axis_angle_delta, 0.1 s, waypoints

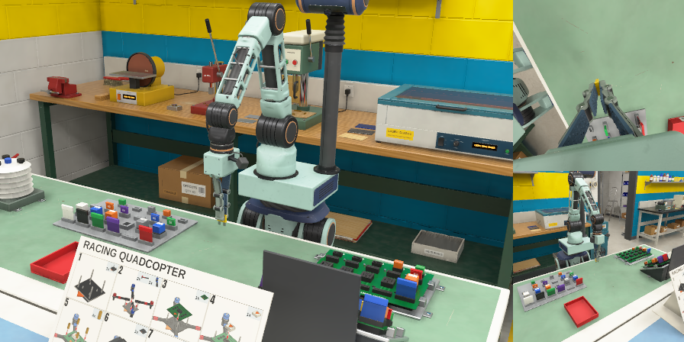R 373 10 117, 0 -1 -100, 100 2 0, 7. Base. Camera 1628 828 744, -83 -47 -32, -50 87 2

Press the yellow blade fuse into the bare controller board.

position: 0.0 7.9 0.0; rotation: -0.70 -0.16 -0.70 0.3; gripper: 0.0
base: 0.0 0.0 0.0
